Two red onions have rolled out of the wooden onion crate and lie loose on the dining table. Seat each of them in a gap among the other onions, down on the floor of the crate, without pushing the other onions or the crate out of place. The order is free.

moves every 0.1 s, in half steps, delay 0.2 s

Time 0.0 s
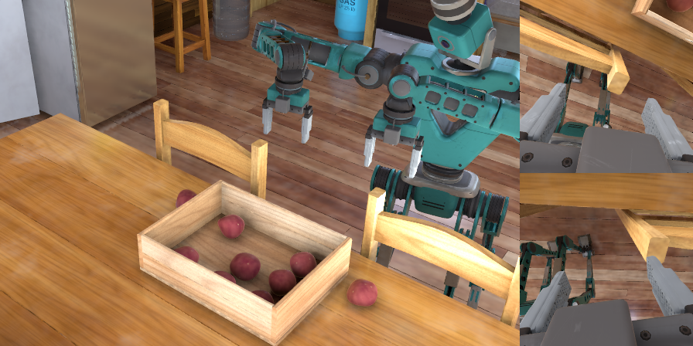C532 R525717636500600500409500541094e514678707 L583707584500600500409500541094e653669568

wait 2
R498500499500502500500
R493500498498504500500
R487498499498506500500
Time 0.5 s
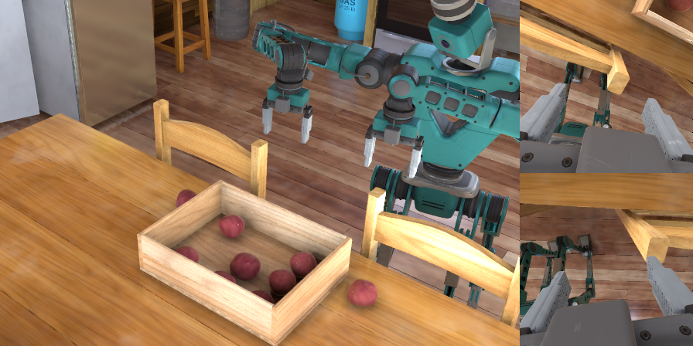C532 R525717636500600500409500541094e514678707 L583707584500600500409500541094e653669568

R483498498497508503500e501504506
R481498497497510503500e502500508
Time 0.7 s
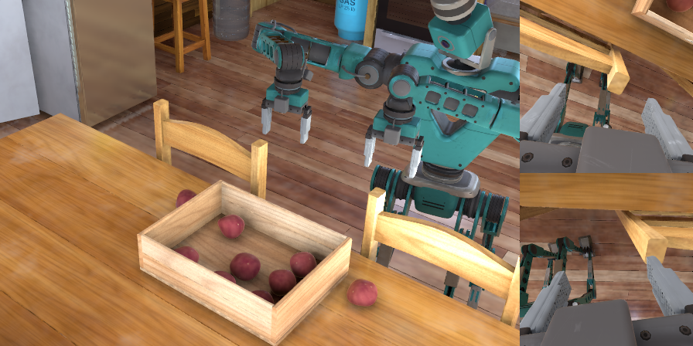C532 R524716636500600499410500543094e514678707 L583707584500600500409500541094e653669568

R476496496495514503500e501506506
R471498493494516501500e500506502
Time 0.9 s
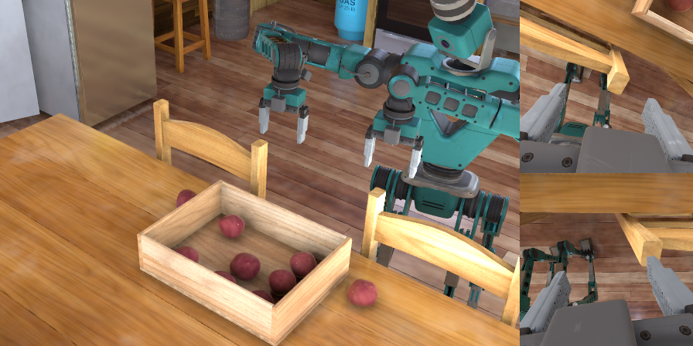C532 R522716636499600498411500546094e514679708 L583707584500600500409500541094e653669568

R468498494494516501500e500508500
R466498494495518503500e500508500
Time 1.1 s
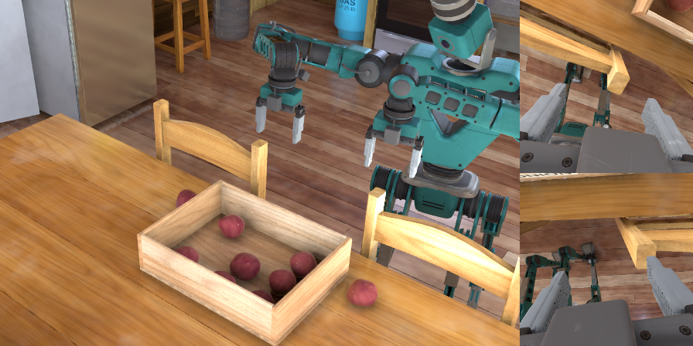C532 R519716635498600496414500551094e514680708 L583707584500600500409500541094e653669568

R463498493493518504500e499512502
R461498493493520504500e499512502
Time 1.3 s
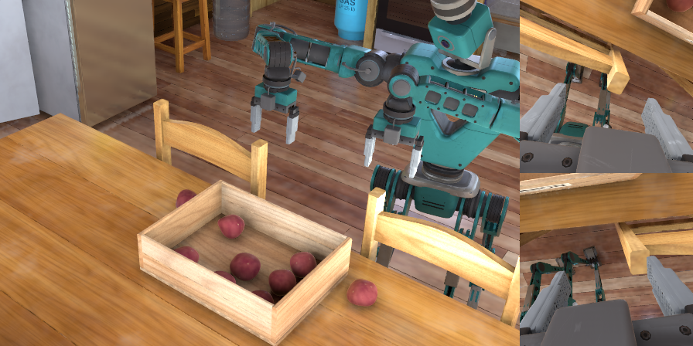C532 R516716634497600494417501556094e514681708 L583707584500600500409500541094e653668568

R461498491493520504500e498510500
R459498492493520504500e498510499
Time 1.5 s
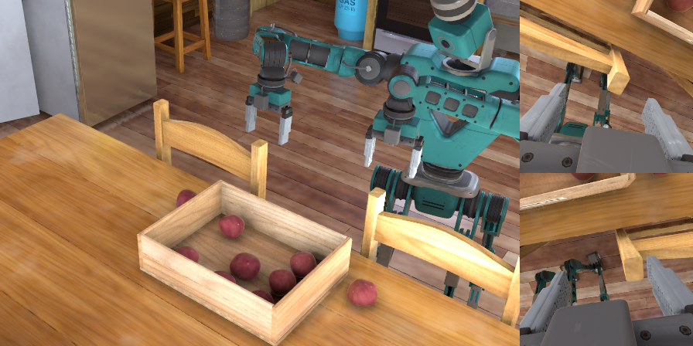C532 R512715634495600492422501562094e514682709 L583707584500600500409500541094e653669568

R457498492493522504500
R459498492493522506500
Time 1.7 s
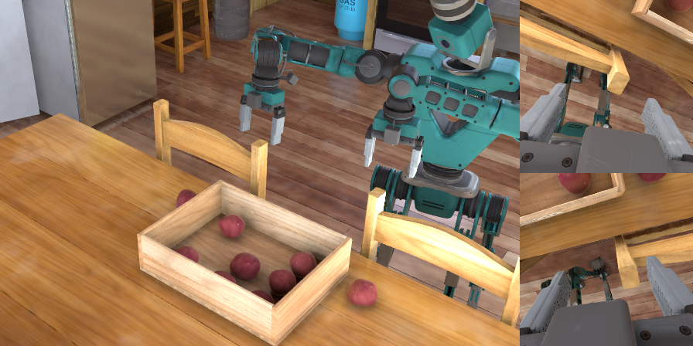C532 R507715633493599489427502568094e514683709 L583707584500600500409500541094e653669568

R459498492495520505500e496514491
R459498492495520505500e496512491
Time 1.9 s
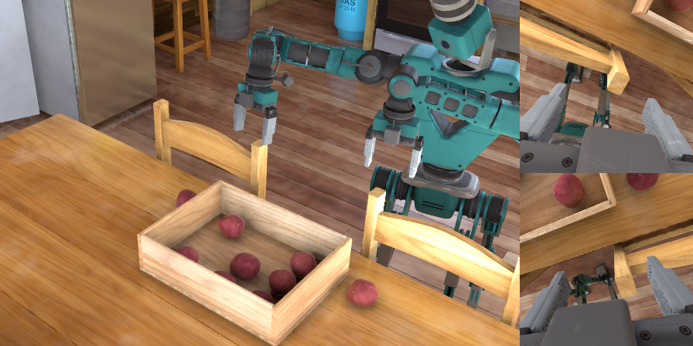C532 R502715632490599487433503574094e514684708 L583707584500600500409500541094e653669568

R458496490495520505500e496506491 Le500498502
R461494491495518505500e495504489
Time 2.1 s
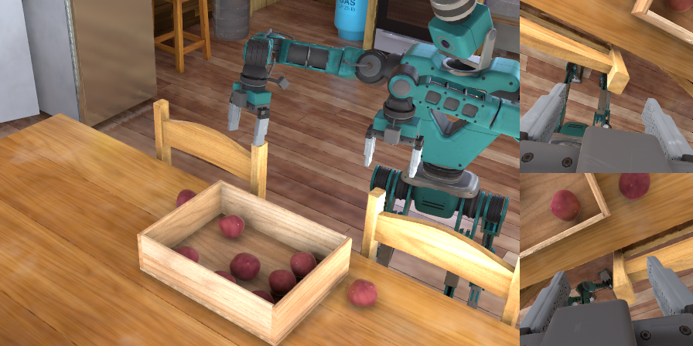C532 R498715631488598486439503579094e513686707 L583707584500600500409500541094e653669568

R458492490496518507500e495502489 Le500500502
R461494491496518507500e495502489
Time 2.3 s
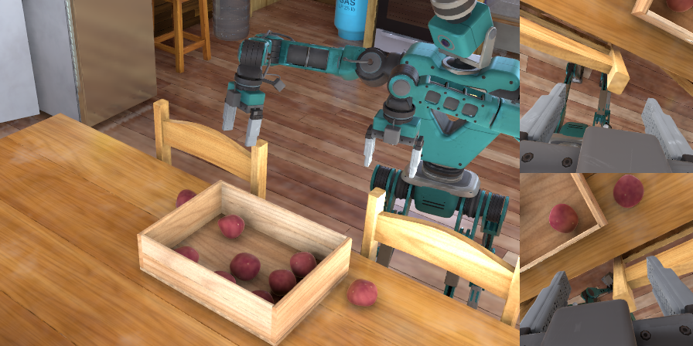C532 R494714630485598486444504583094e513686706 L583707584500600500409500541094e653668568

R463490493496518507500e498498490 Le500500502
R468492496498516507500e498498490
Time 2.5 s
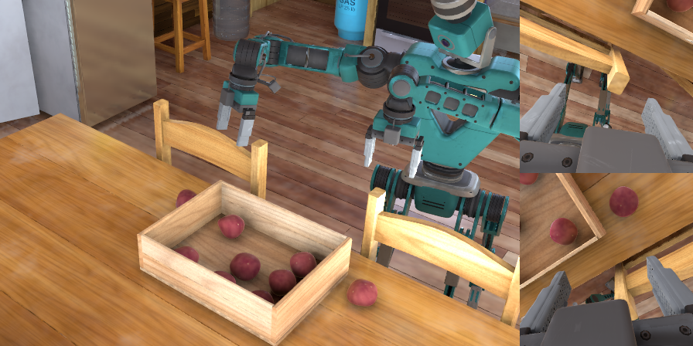C532 R489714629482597485450504586094e512687705 L583707584500600500409500541094e653668568

R470490495498514507500e498496490 Le500500502
R472492497500512506500e498496490
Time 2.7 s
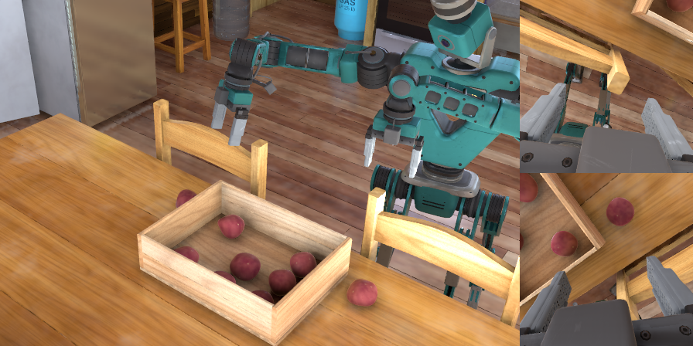C532 R485713628478596485456504590094e512687704 L583707584500600500409500541094e653668568

R475488498498510507500e498498490
R479492499499510504500e499496494
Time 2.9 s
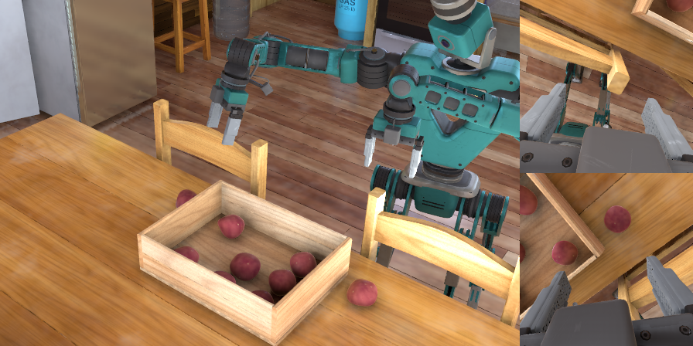C532 R482712628475596486460504592094e512686703 L583707584500600500409500541094e653668568

R482492500499508504500e499494496 Le500498502
R485494499499506504500e500494498
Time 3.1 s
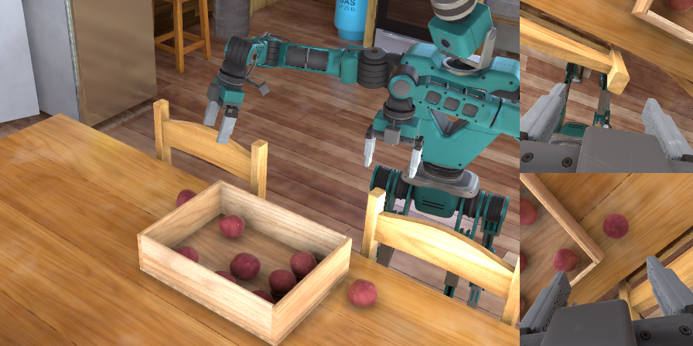C532 R479711628473595486464503593094e511686702 L583707584500600500409500541094e653668568

R488494501499506502500
R494498500
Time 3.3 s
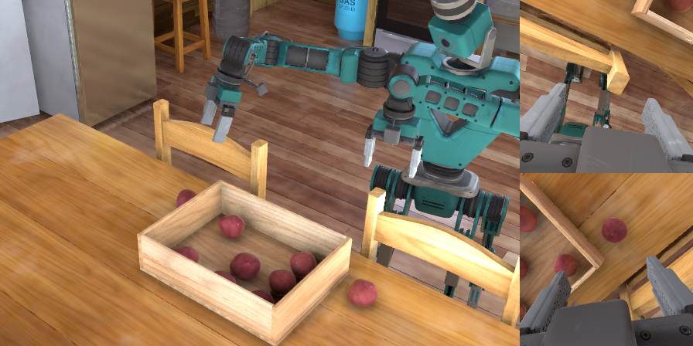C532 R478710628471595487466503594094e511685701 L583707584500600500409500541094e653668568

hold
hold
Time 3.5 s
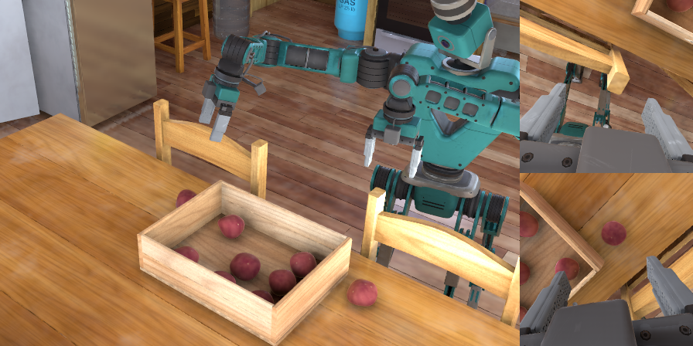C532 R476709628470595487468503595094e511685701 L583707584500600500409500541094e653668568

R500500500500500500493
R494506500
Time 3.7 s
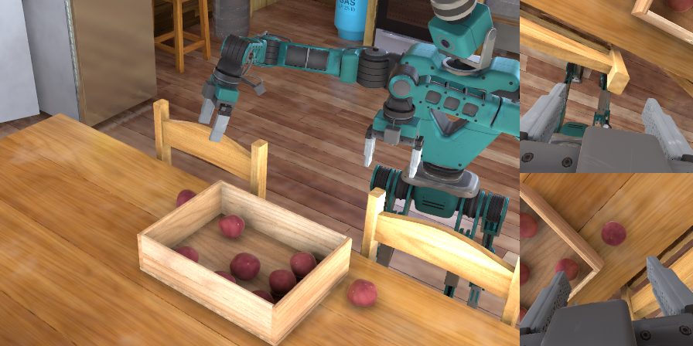C532 R476709628470595487468503595094e511685701 L583707584500600500409500541094e653668568

R487518499503500495500
R476536496505500488500
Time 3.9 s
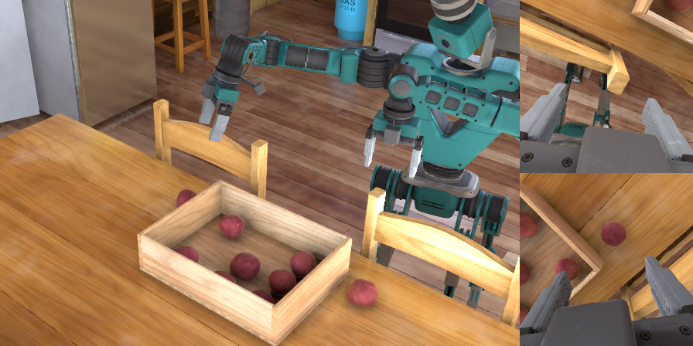C532 R476709627470595487468503595087e511685701 L583707584500600500409500541094e653668568

R466550494506500484500
R457562494510500481500
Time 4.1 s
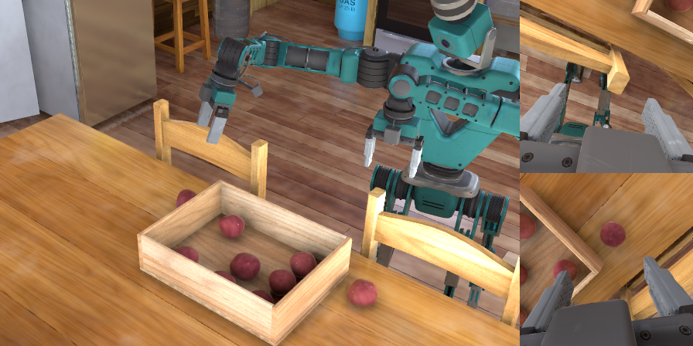C532 R474712627473595488468503595087e511685700 L583707584500600500409500541094e653668568

R455568495509500479500
R464566495508500482500
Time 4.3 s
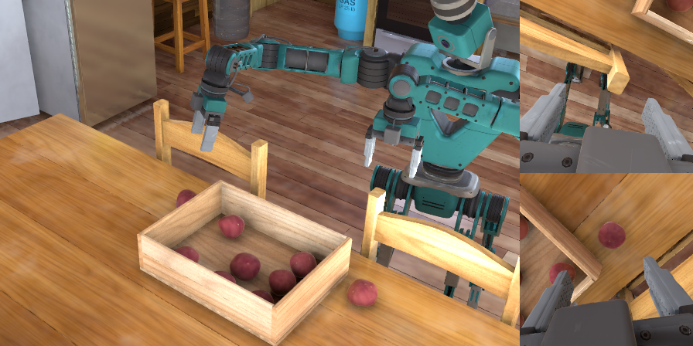C532 R470718627479597491469502595087e510686697 L583707584500600500409500541094e653668568

R475556498506500484500
R485540499506500490500
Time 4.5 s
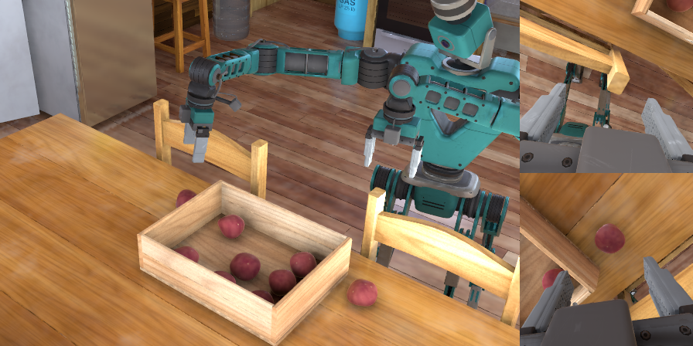C532 R465726626487599495469501595087e509687692 L583707584500600500409500541094e653668568

R494524500503500495500
R498510500501500498500
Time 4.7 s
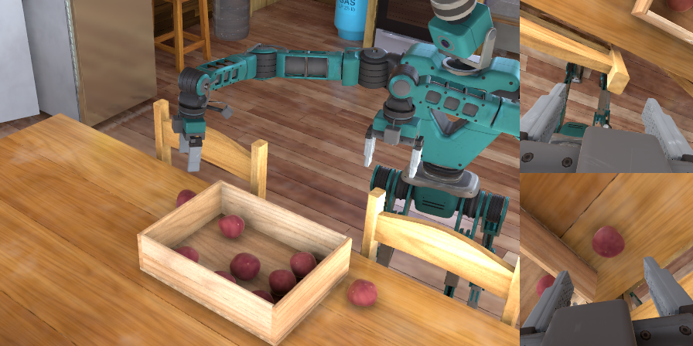C532 R463732626493600497469501595087e509688688 L583707584500600500409500541094e653668568

R500502500
hold
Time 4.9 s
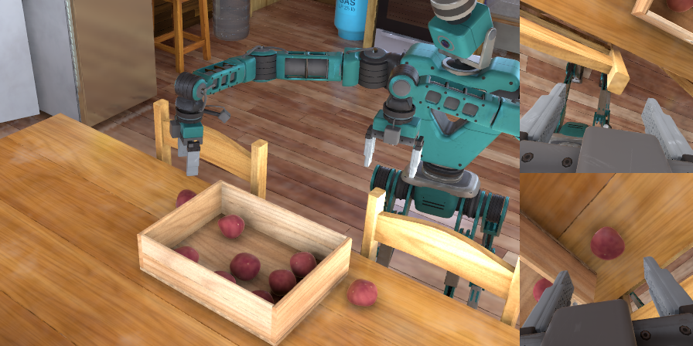C532 R463734626494600498469500595087e508689686 L583707584500600500409500541094e653668568

hold
R500512500
R498528500
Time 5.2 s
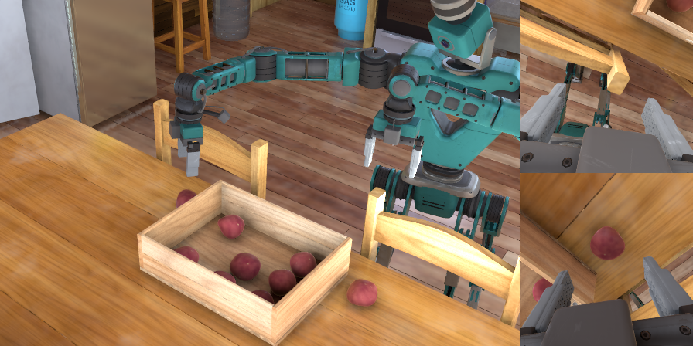C532 R463734626495600498469500595087e508689686 L583707584500600500409500541094e653668568

R498552500
R498572500
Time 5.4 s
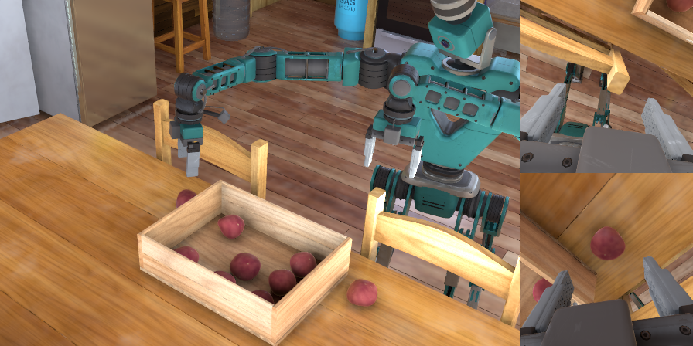C532 R463735626495600498469500595087e508689686 L583707584500600500409500541094e653668568

R499582502e500512502
R496582501 Le498510499
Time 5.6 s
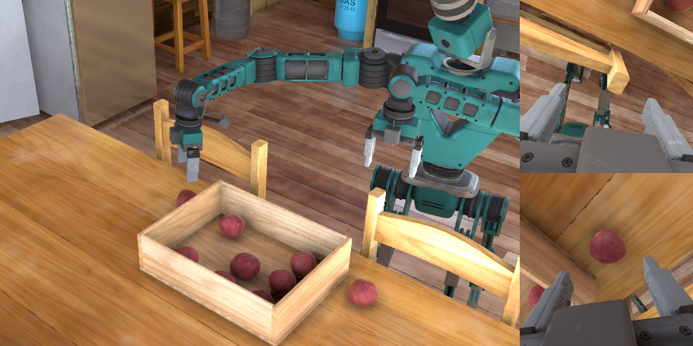C532 R462740626495600498469500595087e508691686 L583707584500600500409500541094e653668568

R496574501
R498566499500500500493
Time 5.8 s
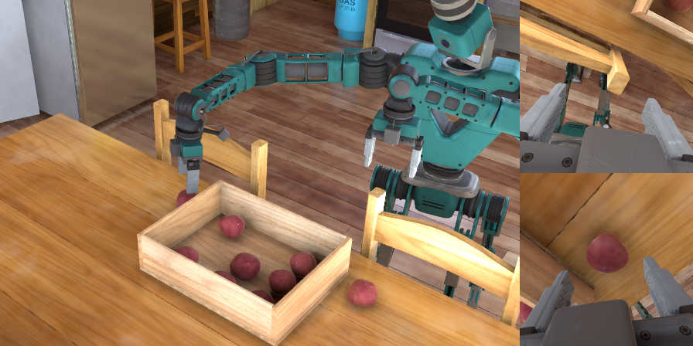C532 R462749626495600499469500595087e509692686 L583707584500600500409500541094e653668568

R498550499
R500538498500498500493
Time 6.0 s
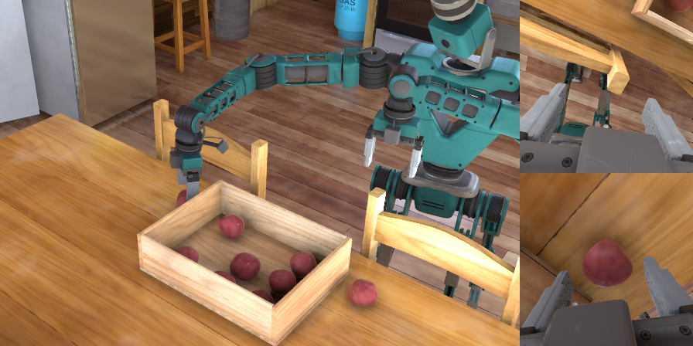C532 R462758626495600499469500595087e509694685 L583707584500600500409500541094e653669568

R500526500500500500497
R500516500
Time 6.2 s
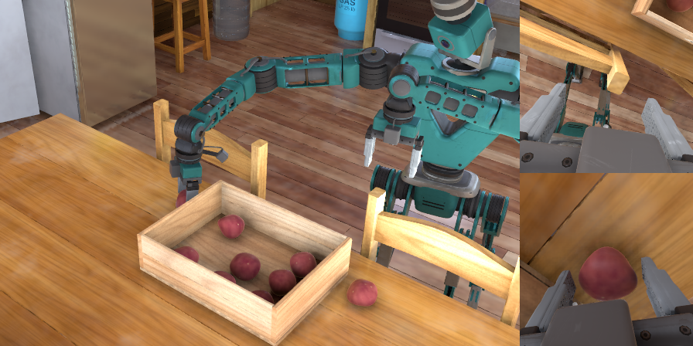C532 R462763626495600499469500595080e509696684 L583707584500600500409500541094e653669568

hold
hold
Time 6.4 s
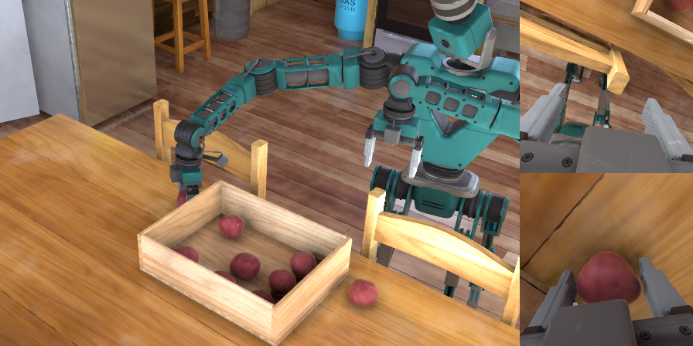C532 R461767626495600499469500595077e509697683 L583707584500600500409500541094e653669568

R500500500500498500493
hold
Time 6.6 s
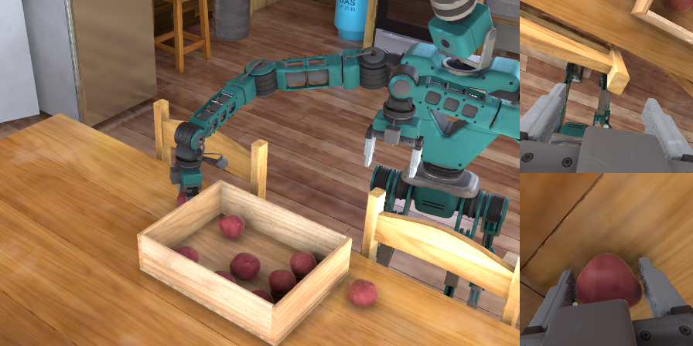C532 R461767626495600499469500595077e509697683 L583707584500600500409500541094e653669568

R500500500500500500493
hold
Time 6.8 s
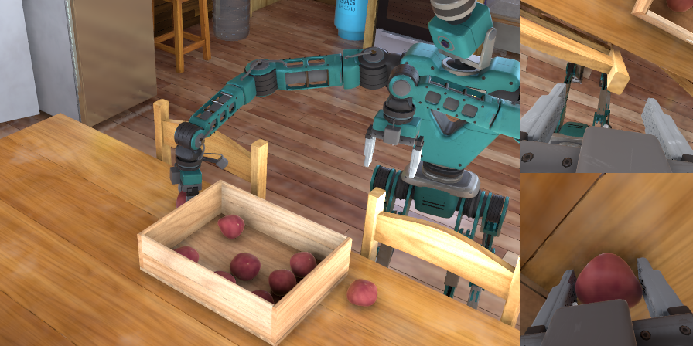C532 R461767626495600499468500595071e509697683 L583707584500600500409500541094e653669568

R500500500500500500493
hold
